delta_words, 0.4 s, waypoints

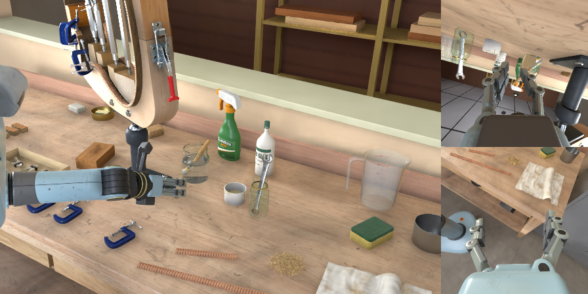R 149 598 465, 8 57 82, 99 -15 1, 104. L -101 667 1121, 57 45 69, -82 25 51, 24. Camera 1604, 1 44 90, 100 -2 0

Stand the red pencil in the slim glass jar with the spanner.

R right 0 L left 99 down 26 away 50 tipnear 20 ccw 15 tipright 1
